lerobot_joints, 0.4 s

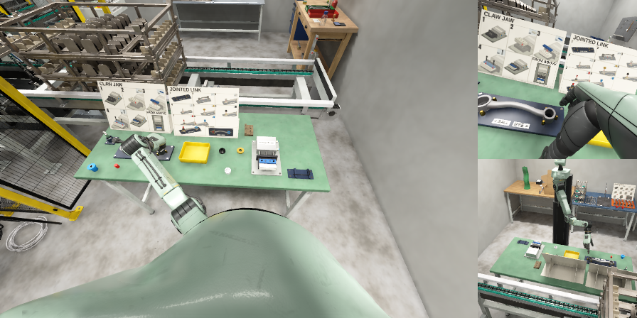R joints -52 33 78 -22 -77 67, 574 541 973, 3 36 -93, 99 -16 -3, 81, tips 20 -13 148, 20 123 149, 8 53 89, -13 48 79. Torso joints 704. Base. Camera 102 11 1674, 57 8 -82, 14 -99 0
{"j1.pos": -51.8, "j2.pos": 33.1, "j3.pos": 77.7, "j4.pos": -22.0, "j5.pos": -77.1, "j6.pos": 66.9, "grip.pos": 71, "thumb_x.pos": 19.8, "thumb_y.pos": -12.7, "thumb_z.pos": 147.6, "index_x.pos": 19.6, "index_y.pos": 123.0, "index_z.pos": 149.1, "middle_x.pos": 7.9, "middle_y.pos": 52.6, "middle_z.pos": 89.4, "ring_x.pos": -13.4, "ring_y.pos": 48.2, "ring_z.pos": 79.4, "t1.pos": 704.4, "forward.pos": 0.0, "left.pos": 0.0, "turn_left.pos": 0.0}

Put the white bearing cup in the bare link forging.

{"j1.pos": -51.0, "j2.pos": 31.1, "j3.pos": 81.1, "j4.pos": -21.7, "j5.pos": -78.4, "j6.pos": 66.0, "grip.pos": 66, "thumb_x.pos": 19.8, "thumb_y.pos": -8.7, "thumb_z.pos": 148.6, "index_x.pos": 19.6, "index_y.pos": 117.0, "index_z.pos": 150.1, "middle_x.pos": 7.4, "middle_y.pos": 52.0, "middle_z.pos": 89.5, "ring_x.pos": -13.4, "ring_y.pos": 48.2, "ring_z.pos": 79.5, "t1.pos": 704.3, "forward.pos": 0.0, "left.pos": 0.0, "turn_left.pos": 0.0}
